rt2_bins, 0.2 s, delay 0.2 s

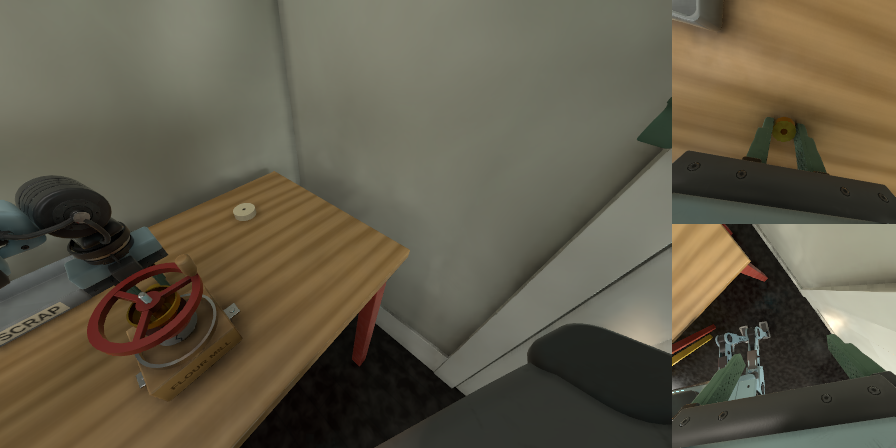R 299 -399 344, 0 0 -100, 0 -100 0, 110. L 570 223 16, 0 0 -100, 48 -88 0, 29. Base. Camera 223 -29 410, 69 -26 -68, -35 -93 0

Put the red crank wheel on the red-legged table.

0 128 128 128 128 128 128 0 128 128 130 128 128 128 154 128 128 128
